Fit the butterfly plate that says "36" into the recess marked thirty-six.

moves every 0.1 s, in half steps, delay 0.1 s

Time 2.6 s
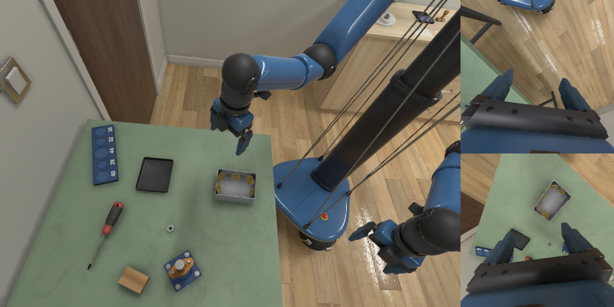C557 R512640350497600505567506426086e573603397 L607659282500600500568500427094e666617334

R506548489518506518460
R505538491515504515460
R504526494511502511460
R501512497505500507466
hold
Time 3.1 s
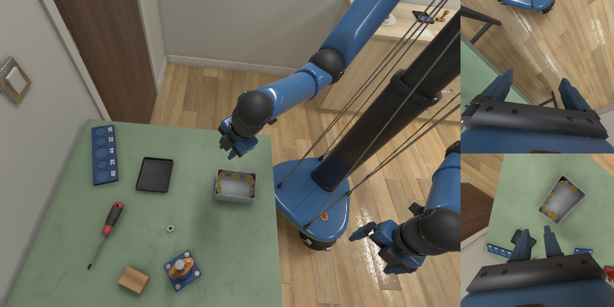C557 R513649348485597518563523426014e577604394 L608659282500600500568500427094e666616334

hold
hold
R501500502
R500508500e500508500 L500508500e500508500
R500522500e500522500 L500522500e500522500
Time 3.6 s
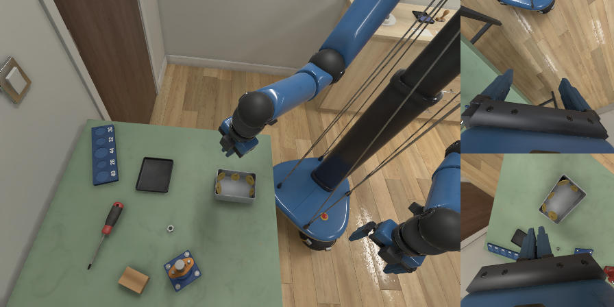C557 R513650348485597517563523426008e577605394 L608659282500600500568500427094e666617334

R500534500e500534500 L500534500e500536500
R500546500e500540500 L500546500e501540502
R500548500e500540500 L500548500e501540502
R500542500e500540500 L500542500e500540500
R500540500e500540500 L500540500e500540500
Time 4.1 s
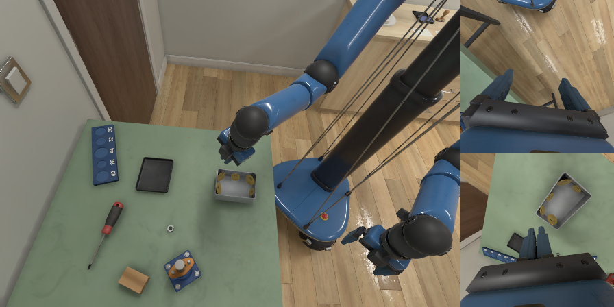C557 R513662348485597517563523426008e577616394 L607671282500600500568500427094e667628334

R500538500e500540500 L500538500e500540500
R501538502e500540500 L500538500e500540500
R501538502e500540500 L500538500e500540500
R500540500e500540500 L500540500e500540500
R500536500e499540498 L501536502e500540500
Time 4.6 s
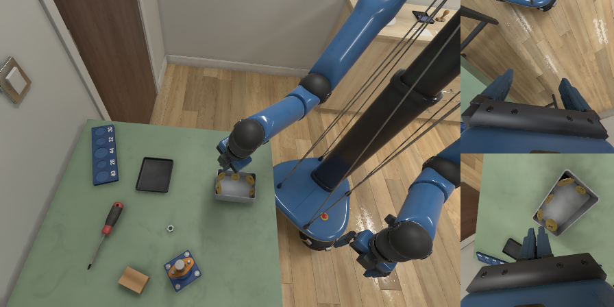C557 R513673348485597517563523426008e577627394 L607683282500600500568500427094e667639334

R500528500e499538498 L501528502e499540498
R500514500e499524498 L500514500e499526498
hold
hold
hold
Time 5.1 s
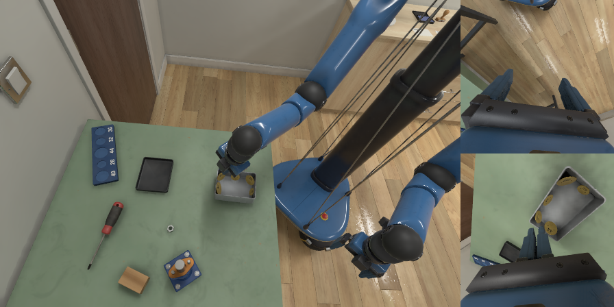C557 R513677348485597517563523426008e577632394 L607686282500600500568500427094e666644334

hold
R506518500499500498500
R510538498497500497500
R512550497497500497500
R512556497497500497500
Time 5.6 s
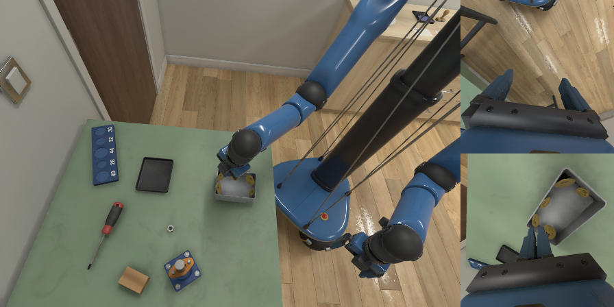C557 R514684348487598516563520425008e578633395 L607687282500600500568500427094e666644334

R507554497497500497500
R502548499495500498500
R500544500495500498500
R501540502497500497500
R499528503497500497500
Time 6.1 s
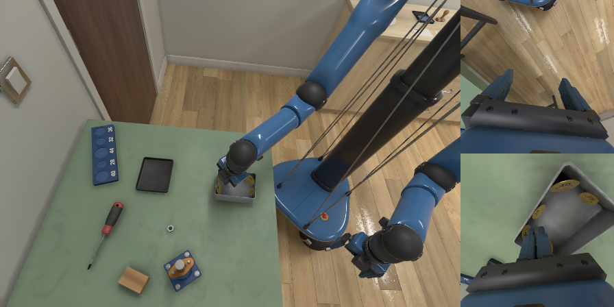C557 R515698348490599512564516425008e578634396 L607687282500600500568500427094e666644334

R496518502497500497500
R497508503
R496500506503500503500
R496498506508500508500
R497498503511500511500
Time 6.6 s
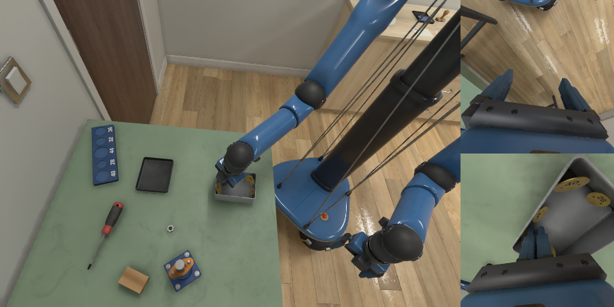C557 R514700349488598514563518425008e578634396 L607687282500600500568500427094e666644334

R497498503517500515500
R497496503520500516500
R499496503517500515500
R501496502514500512500
R500492500510500509500
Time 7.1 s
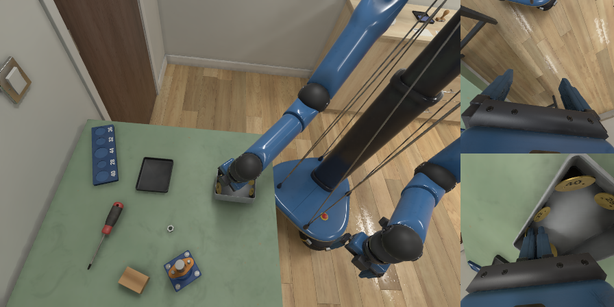C557 R514699349476593529560537429008e580633392 L607687282500600500568500427094e666644334

R502488499509500507500
R502484499510500509500
R502484499514500512500
R500484500517500515500
R500486500520500516500
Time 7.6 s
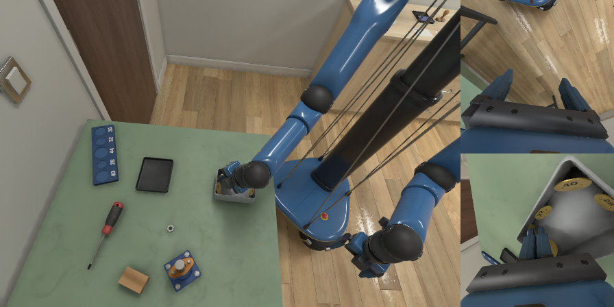C557 R514696349467586539555552435008e581631388 L607687282500600500568500427094e666644334

R499490503520500518500
R497492503520500518500
R497494503517500515500
R497494503513500510500
R498494505507500506500
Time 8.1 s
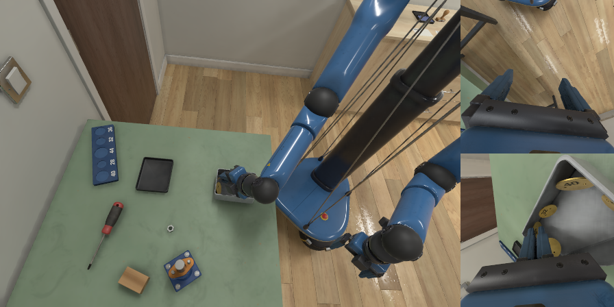C557 R513693350455572553547569445008e582627382 L607687282500600500568500427094e666644334

R498496505503500503500
hold
hold
hold
R500504500494500496500
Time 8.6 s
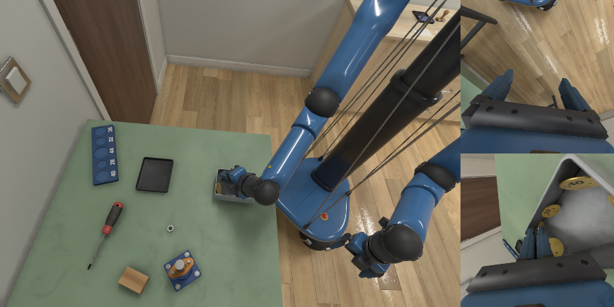C557 R513693350455571554546571446008e582627382 L607687282500600500568500427094e666644334

R500506500488500492500
R500508500486500488500
R502508499486500486500
R502506499486500488500
R500506500490500491500
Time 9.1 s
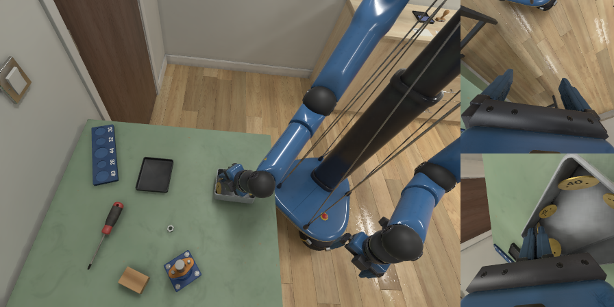C557 R513695350462581545552558438008e582630387 L607687282500600500568500427094e666644334

hold
hold
hold
R500498500500500500497
hold
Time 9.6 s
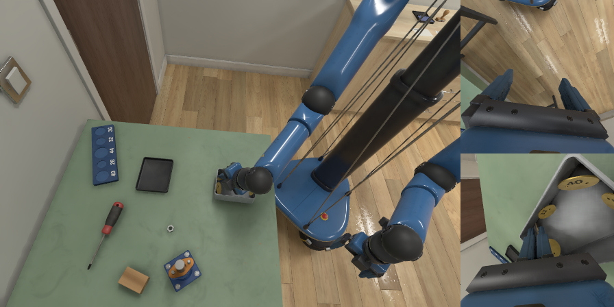C557 R513696350464583543554556437008e581631387 L607687282500600500568500427094e666644334

hold
R500500500500500500497
hold
hold
R504478498
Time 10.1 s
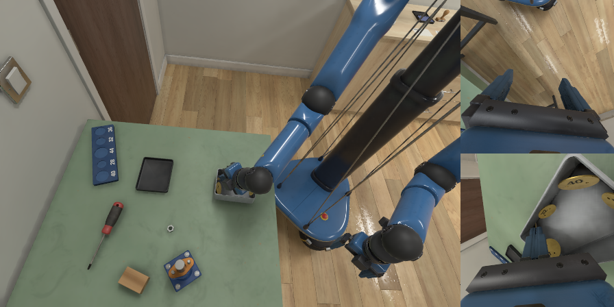C557 R513695350464583543554556437000e581630387 L607687282500600500568500427094e666644334

R504450498498500501500
R497428499496504502500
R492418506494512502500
R478432514487520505500
R465460521483526505500
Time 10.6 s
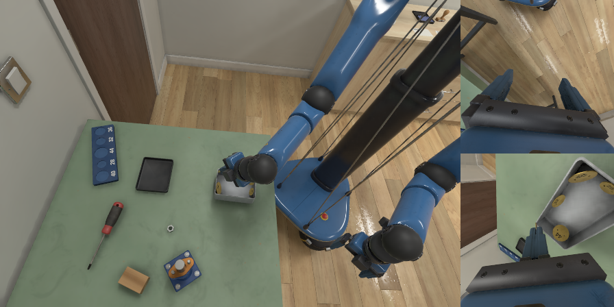C557 R511678351465585540547553429000e581632390 L608687282500600500568500427094e666644334

R463482524481530506500
R463492524482530508500
R463498524482530508500
R463500524482530508500
R465500525482530508500
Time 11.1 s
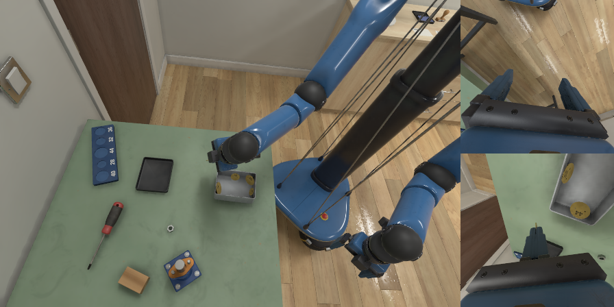C557 R500675358471589534520540411000e575631393 L607687282500600500568500427094e666644334

R466500527482530508500
R464500528482528508500
R462500529482528508500
R465500530483530505500
R467502529483530505500
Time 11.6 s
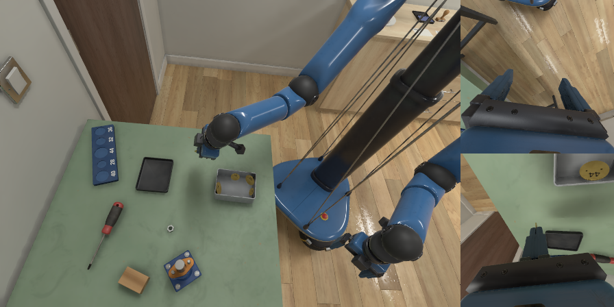C557 R490676366473593526490524403000e570630398 L607687282500600500568500427094e666644334

R466502532482530508500
R466502534482530508500
R468500533483528507500
R471498529485526506500
R480496524489520505500
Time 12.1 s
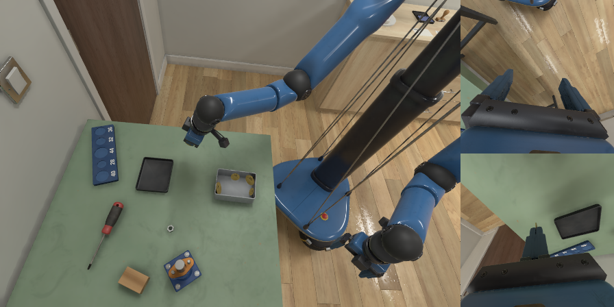C557 R481676374473595518462507408000e566629403 L607687282500600500568500427094e666644334

R485496517493514503500
hold
hold
hold
hold
hold
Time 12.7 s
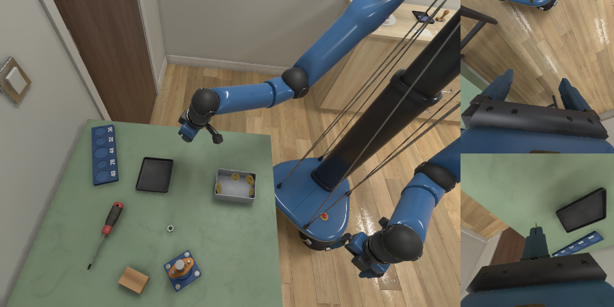C557 R479676376473595516457503410000e565629405 L607687282500600500568500427094e666644334

hold
B500496502
B499490506
B498482511
B498475515
B497469518
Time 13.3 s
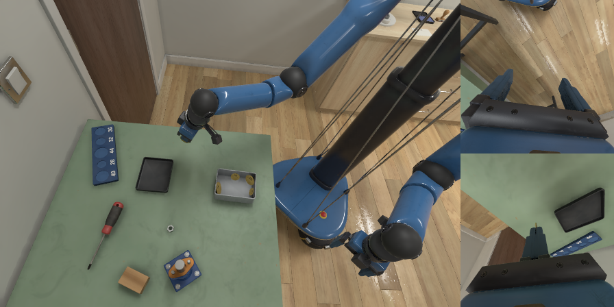C557 R477675376473595516459503409000e560629407 L607687285500600500570500429094e664644340

B497463521
B497457525
R498500501 B497453528
B496450529
B496447531
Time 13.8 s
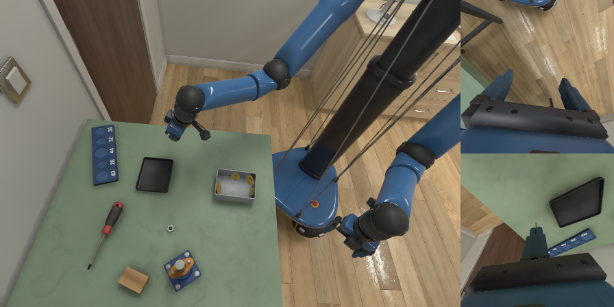C557 R465676376471595513468503405000e545629415 L604687298500600500576500435094e655644359

B497445533
B497443534
L500500500 B496443533
B496445532
B497446532
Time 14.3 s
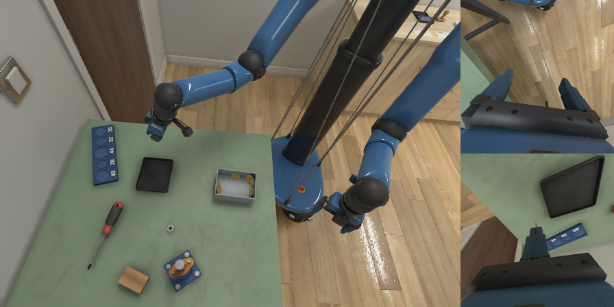C557 R450676375470595509480503402000e524629423 L597687315500600500584500446094e640644381

B497448531
B496452528
B496457525
B497462522
B498468519
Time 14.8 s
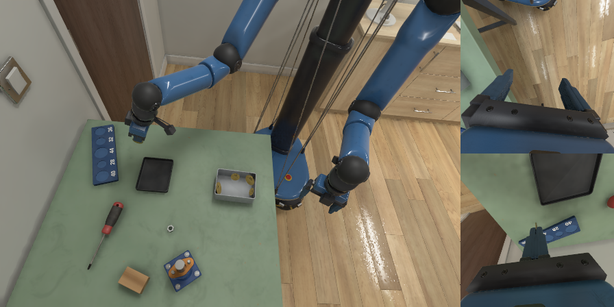C557 R436676372469595506491503400000e506629428 L590686329500600500589500455094e626644398

B498474516
B498481512
B499488507
hold
hold
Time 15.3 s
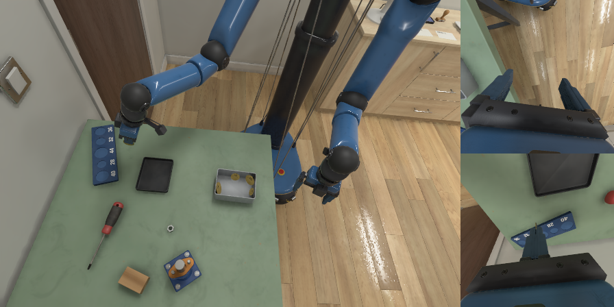C557 R431676370469595504495503400000e499629429 L586686334500600500591500459094e621644404

hold
hold
hold
hold
R487504505496506500500
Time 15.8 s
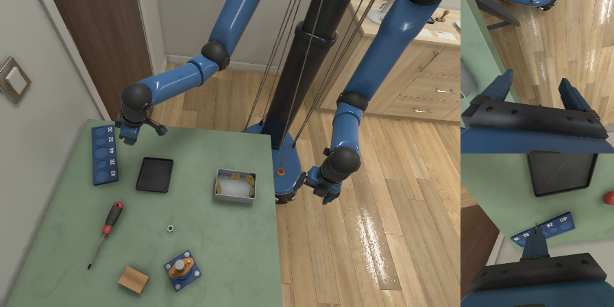C557 R432676370469595505495503400000e500629429 L587687333500600500591500459094e621644404

R477506512491514499500
R466508517487522499500
R456510520484528498500
R453512526482530499500
R453512526482530499500
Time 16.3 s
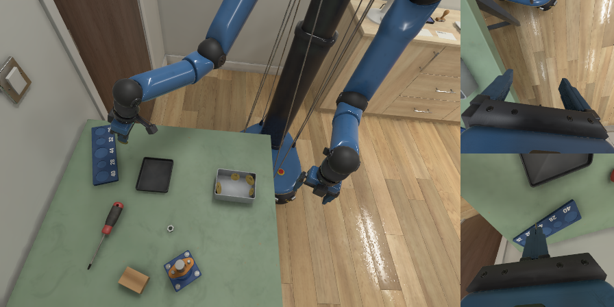C557 R423678374470596500477493403000e495629432 L587687333500600500591500459094e621644404

R453512528482532499500
R453510528482532499500
R456510529482530499500
R457508531482530499500
R457508533482530499500
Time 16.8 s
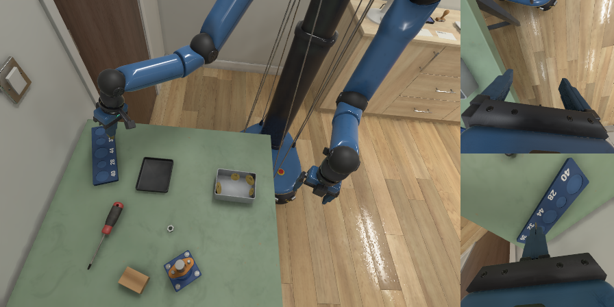C557 R410682382471595492449477417000e489628437 L587687333500600500591500459094e621644404

R457508533482530499500
R458508535482532499500
R458508535482532499500
R463506535482530499500
R466504534484526498500
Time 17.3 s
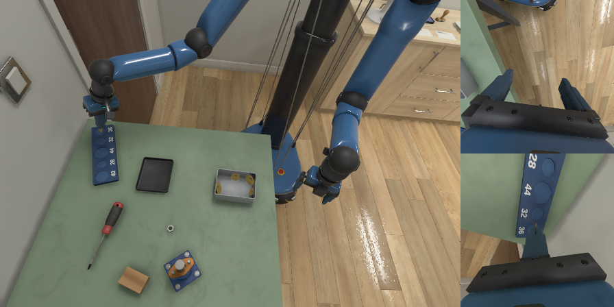C557 R398684391469594485426466442000e484627443 L587687333500600500591500459094e621644404

R474504526488520498500
R481500517492514501500
R492500508
R499500503
R500498500500500500500
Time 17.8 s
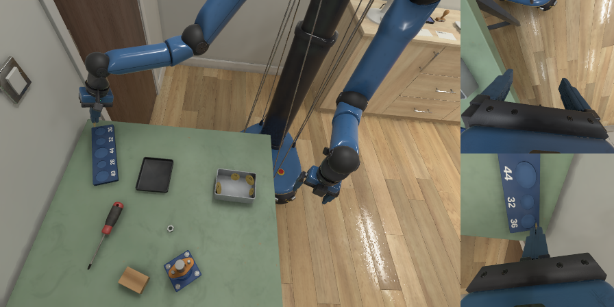C557 R393685396467593482419462455000e483627445 L587687333500600500591500459094e621644404

hold
hold
hold
R502516495
R502532490
R501532493
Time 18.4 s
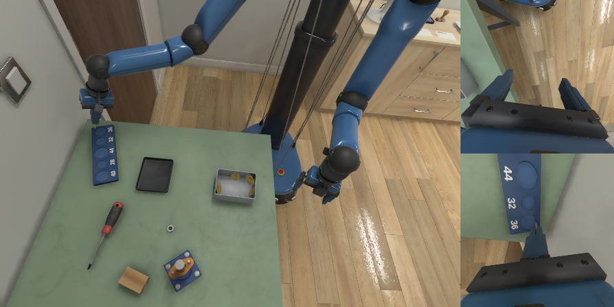C557 R393689395467593482419462455000e482626444 L587687334500600500591500459094e621644404

R500522496
R501516497
R499514498
R497508499
R495502498
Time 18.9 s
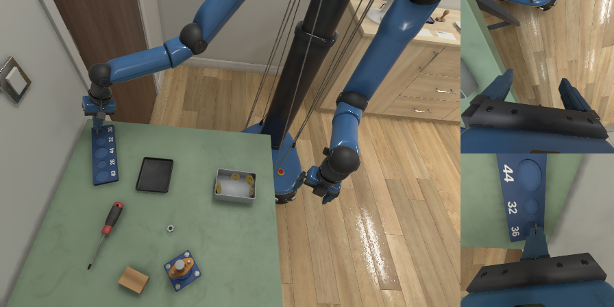C557 R393693394467593482419462455000e481625443 L587687334500600500591500459094e621644404

hold
R500500500
hold
hold
R500500500500500500526
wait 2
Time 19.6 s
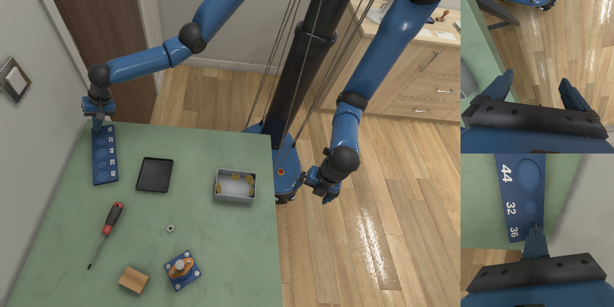C557 R392693394467593482419462455000e480624443 L587687334500600500591500459094e621644404

hold
hold
hold
R503504501
R505512502
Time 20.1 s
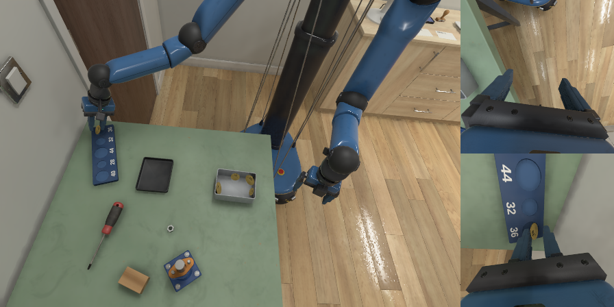C557 R392694394467593482419462455026e480624443 L587687333500600500591500459094e621644404

R508516503
R506510504
R506506504
R506502504
R506500504
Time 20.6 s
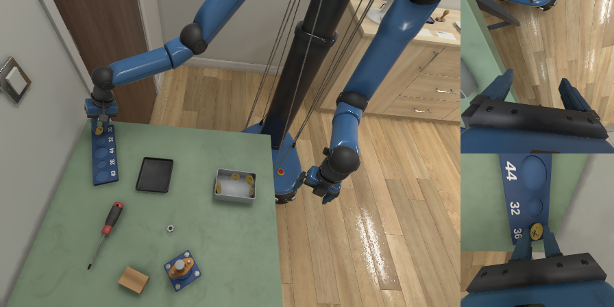C557 R394697395467593482419462455026e482626444 L587687333500600500591500459094e621644404

R506500504
R505496502
R505486502
R505468502
R503448503
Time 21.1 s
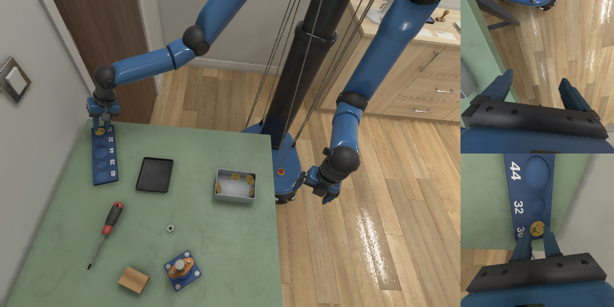C557 R395694396467593482419462455026e484628445 L587687333500600500591500459094e621644404

R500434500
R499432498
R499444498
R498464501501500497500
R498482501
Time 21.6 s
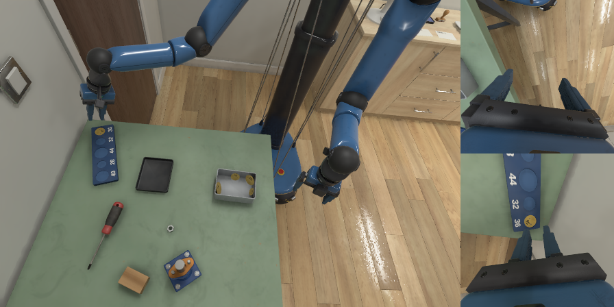C557 R396678396467593482419462455026e484628445 L587687334500600500591500459094e621644404

R498492501500500500500
R500498500
hold
hold
hold
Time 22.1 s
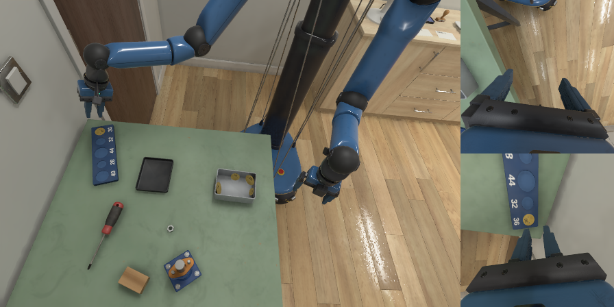C557 R395677396467593482419463455026e484628445 L587687333500600500591500459094e621644404

hold
hold
hold
hold
hold
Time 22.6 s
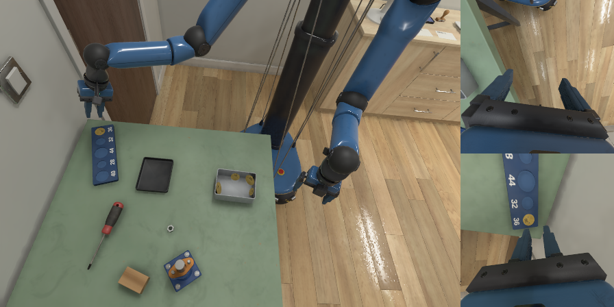C557 R395677396467593482419463455026e484628445 L587687333500600500591500459094e621644404

done
